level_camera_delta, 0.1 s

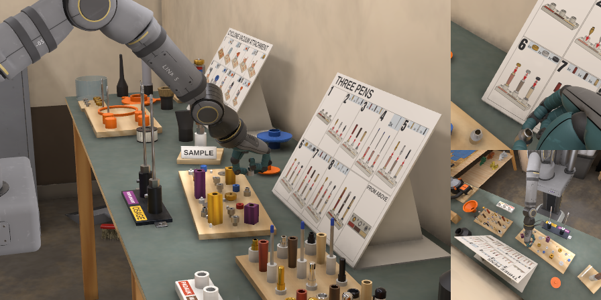R 49 482 1486, -7 95 32, 97 -1 24, 5, tips 14 26 90, 15 50 92, 5 37 57. Base. Camera 1339, 0 28 96, 100 1 0

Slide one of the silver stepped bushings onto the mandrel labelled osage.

R466459493500478500497t500501500i500498499m500500500 B500500500
